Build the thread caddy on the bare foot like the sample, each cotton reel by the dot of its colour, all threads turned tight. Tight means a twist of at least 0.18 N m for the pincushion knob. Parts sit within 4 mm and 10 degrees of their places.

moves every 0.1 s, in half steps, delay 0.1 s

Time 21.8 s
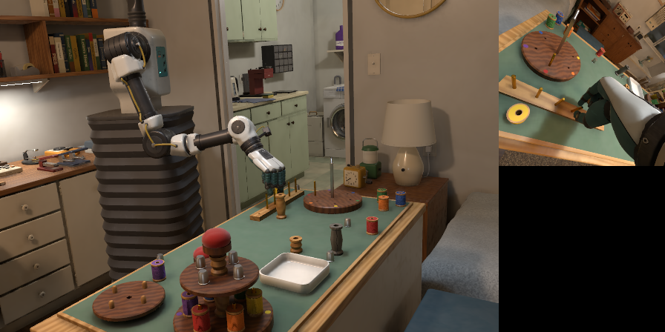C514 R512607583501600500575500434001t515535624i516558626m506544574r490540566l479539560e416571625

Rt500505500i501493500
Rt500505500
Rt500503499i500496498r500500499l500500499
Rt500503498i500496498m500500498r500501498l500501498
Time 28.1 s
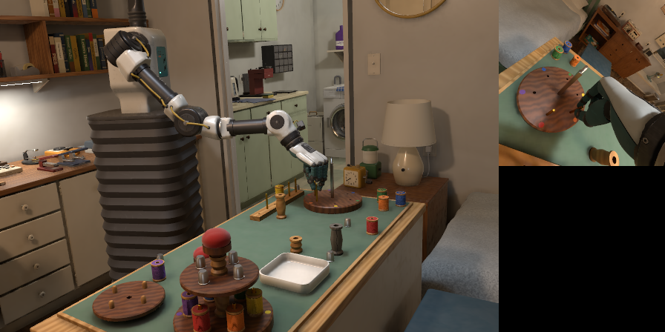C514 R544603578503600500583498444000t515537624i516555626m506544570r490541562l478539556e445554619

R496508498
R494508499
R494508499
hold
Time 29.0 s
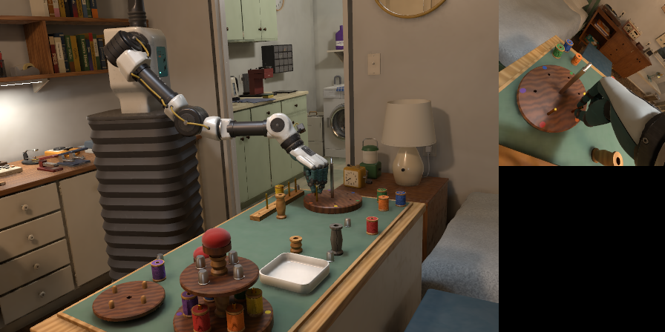C514 R544605578503600500583498444000t515537624i516555626m506544570r490541562l478539556e445554619

Rt500495500i499504500
Rt500495500i499505500
Rt500497500i499506500m500500501r500500501l500500501
Rm500500502r500500502l500500502
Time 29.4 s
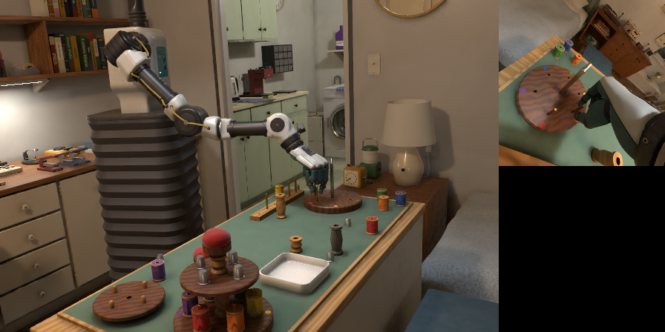C514 R544605578503600500583498444004t515532624i516560626m506544570r490541562l478539556e445554619

Rm500499503r500499503
Ri500501500m500500502r500500502l500500502
Rm500500502r500500502
Rm500500502r500500502
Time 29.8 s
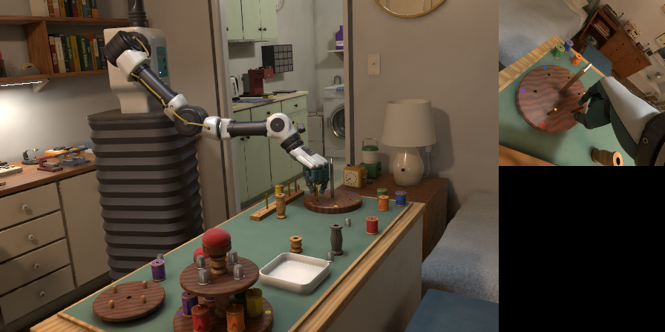C514 R544605578503600500583498444005t515532624i515562626m506544573r490541565l478539559e445554619

Rl501500501
hold
hold
hold
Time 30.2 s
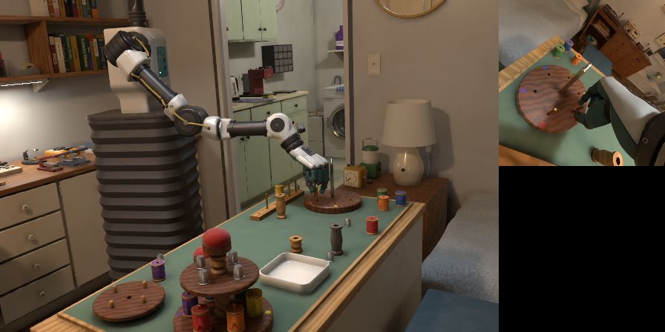C514 R544605578503600500583498444005t515532624i515562626m506543574r490540566l479539560e445554619

hold
R496486498
R493474498
R492466496
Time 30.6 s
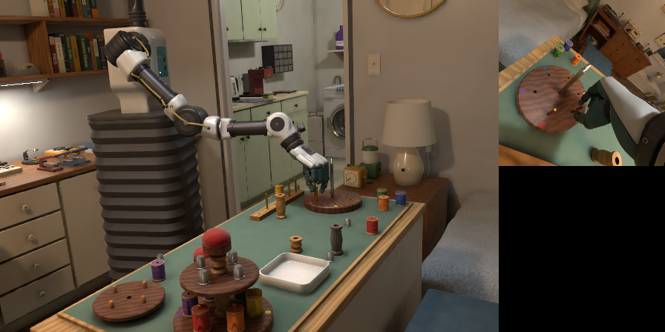C514 R544602578503600500583498444005t515532624i515562626m506543574r490540566l479539560e445554619

R485472497500498500500
R466476496500492500500
R442484494500484503500
R413492488500476503500
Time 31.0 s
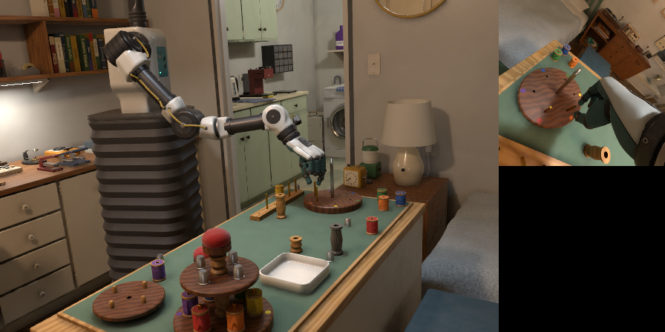C514 R538597578502600500586498449005t515532624i515562626m506543574r490540566l479539560e440558618

R395496485501470502500
R385498485501468502500
R388498485501468502500
R403500489501472502500
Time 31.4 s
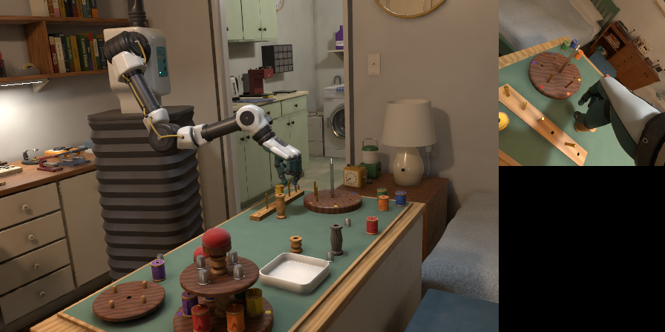C514 R518596575501600500594499467005t515532624i515562626m506543574r490540566l479539560e420567610

R421504490501478502500
R444508493501484502500
R462510494501490502500
R479508496501494502500
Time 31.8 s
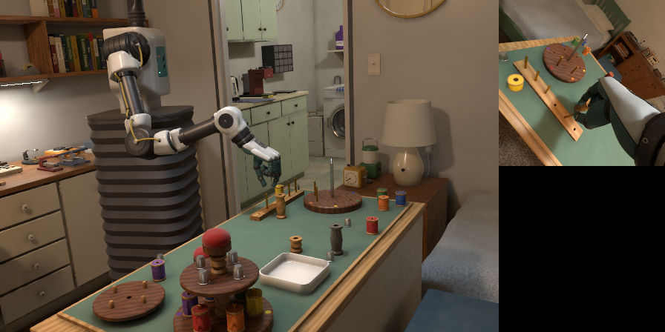C514 R507597575500600500598500479005t515532624i515562626m506543574r490540566l479539560e407568602

hold
hold
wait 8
R496504495
R498506494
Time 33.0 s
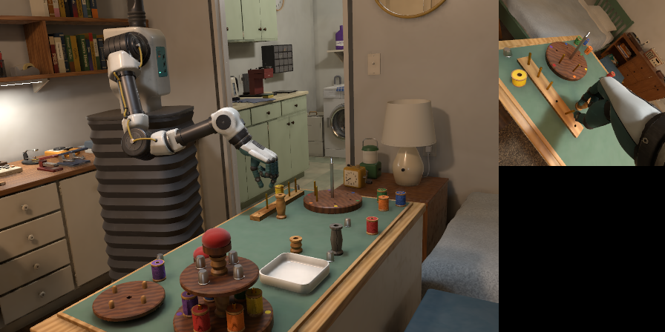C514 R506597574500600500598500480005t515532624i515562626m506543574r490540566l479539560e406567602

hold
hold
R496502498
hold
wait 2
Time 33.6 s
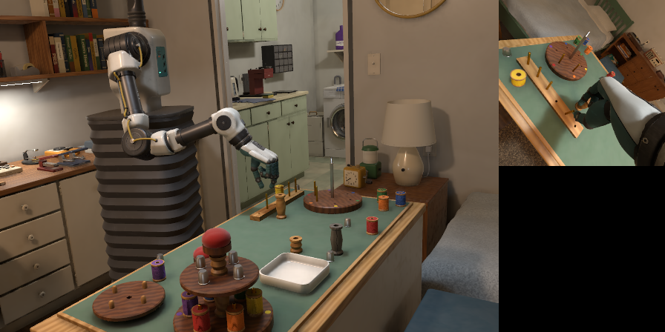C514 R506597574500600500598500480005t515532624i515562626m506543574r490540566l479539560e406567602

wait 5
R496516498499500498500
R495530496
R495542496
R498540497
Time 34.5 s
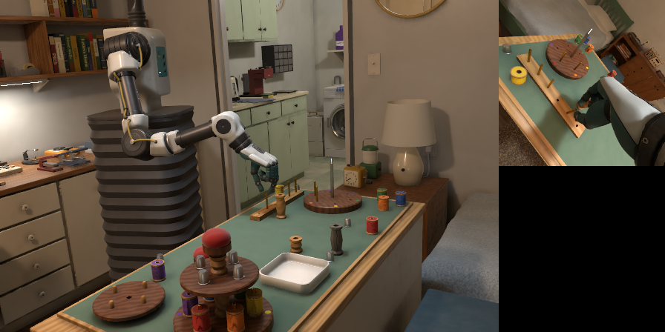C514 R506602574500600500598500480005t515532624i515562626m506543574r490540566l479539560e405568603

R496534498
R496526498
hold
hold
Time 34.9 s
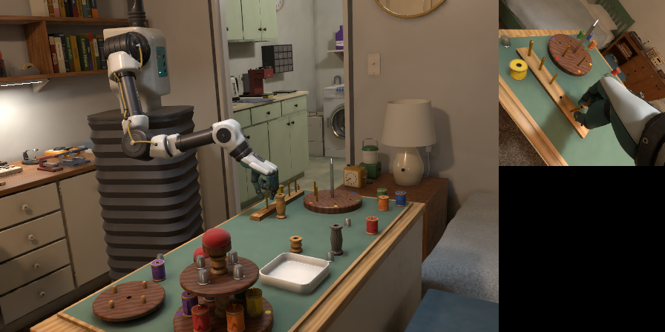C514 R506607574500600500598500480005t515532624i515562626m506543574r490540566l479539560e405569604

hold
Rt500505500i501494500
hold
Ri501493500
Rt500504500i501493499
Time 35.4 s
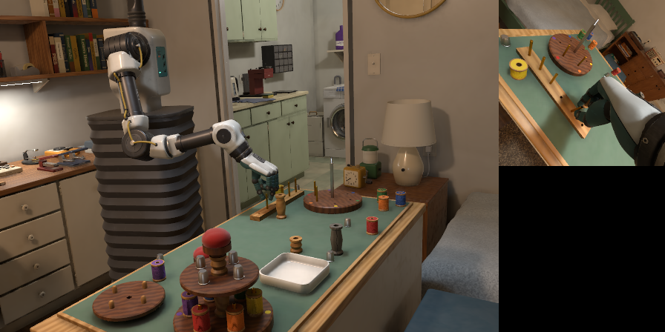C514 R506607574500600500598500480000t515536624i516557626m506543574r490540566l479539560e405569604

Rt500504500i500494499
Rt500502499i500496499
Rt500503498m500500498r500500498l500500498
Rm500500497r500500497
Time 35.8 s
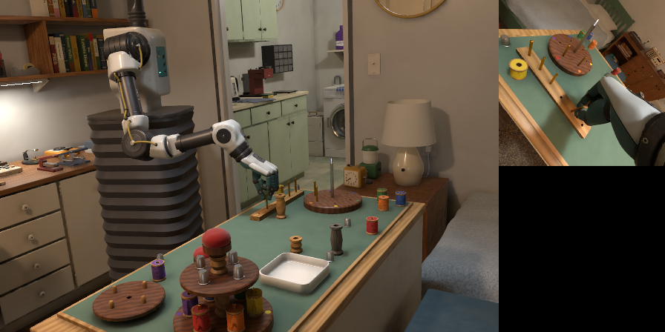C514 R506607574500600500598500480000t515536624i516554626m506543574r490540566l479539559e405569604

Rl500500497
Rm500500497r500500497
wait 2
R498494497
R498486497
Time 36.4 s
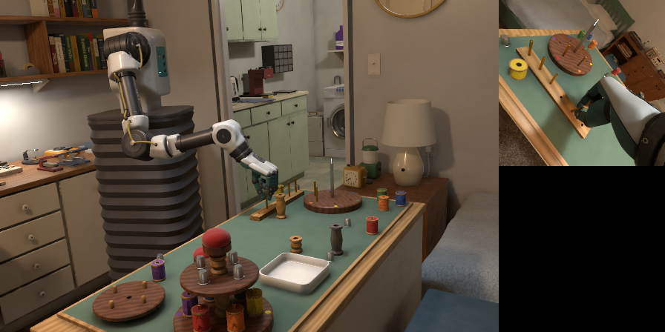C514 R506607574500600500598500480000t515536624i516554626m506544570r491540562l479539556e405569604

R498476497
R496470498
R496448495500504500500
R494426492500506500500
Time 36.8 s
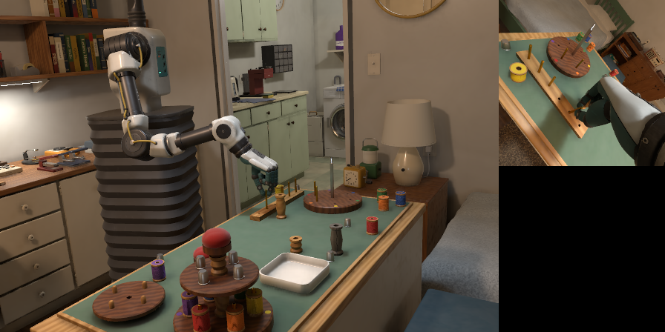C514 R506601574500600500598500480000t515537624i516554626m506544570r491540562l479539556e405568603

R493406488500508500500
R492394483501510502500
R491392482501510502500
R492396483503510500500
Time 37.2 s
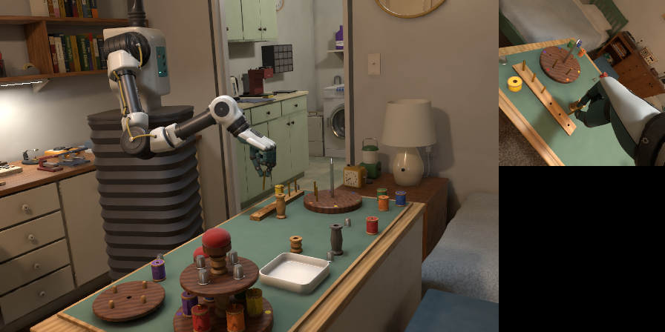C514 R505583572500600500597500474000t515537624i516554626m506544570r491540562l479539556e408564596

R492414486502508499500
R492430486500508500500
R491456489500506500500
R494474492
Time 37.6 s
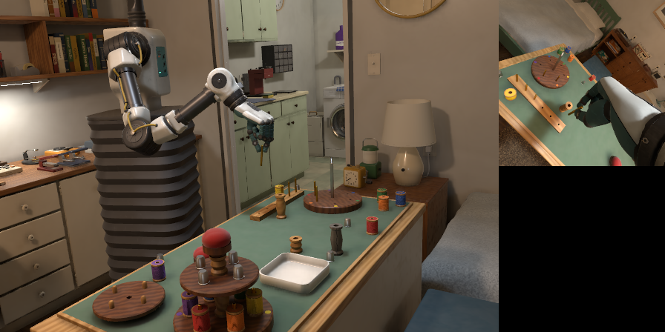C514 R504566570500600500595500469000t515537624i516554626m506544570r491540562l479539556e412560590

hold
R495498494
hold
hold
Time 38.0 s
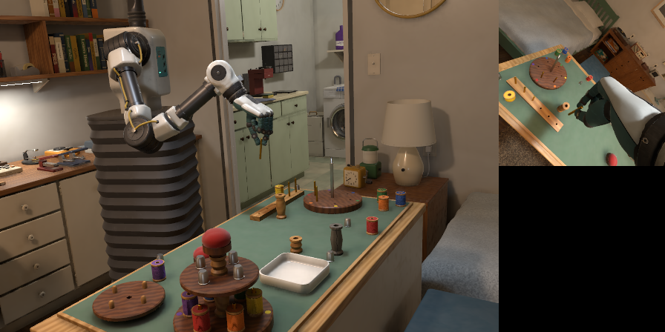C514 R504564570500600500595500468000t515537624i516554626m506544570r491540562l479539556e412559589

B502499503
B509495513
B519490528
B529485542
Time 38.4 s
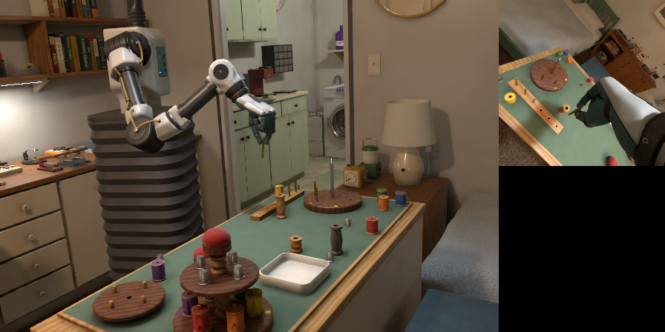C514 R510563572500600500596500472000t515537624i516554626m506544570r491540562l479539556e419559588

B537482552
B543479559
R496502498 B546478564
B544479562
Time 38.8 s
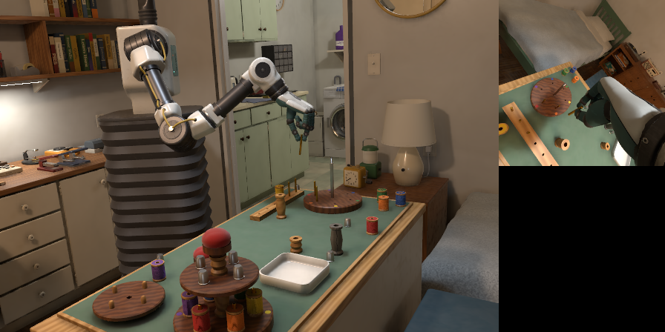C514 R543564580499600501599501487000t515537624i516554626m506544570r491540562l479539556e449559582

B540481557
B533484548
B525488537
B515493523
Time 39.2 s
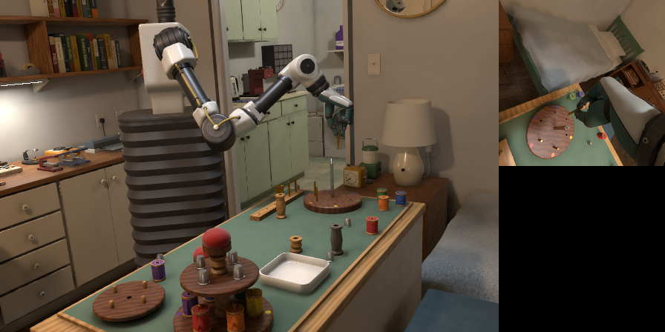C514 R568564593499600500600501502000t515537624i516554626m506544570r491540562l479539556e474559580

hold
hold
hold
hold
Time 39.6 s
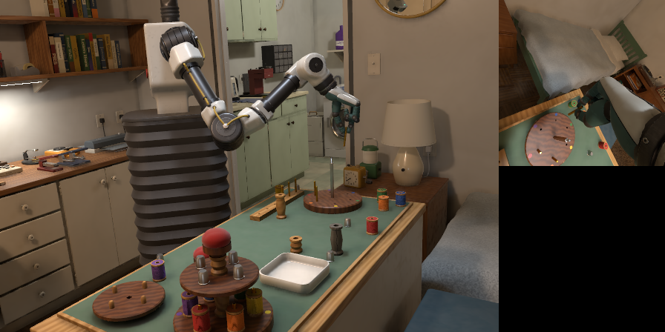C514 R569563595500600500600500503000t515537624i516554626m506544570r491540562l479539556e477559580

hold
hold
hold
hold
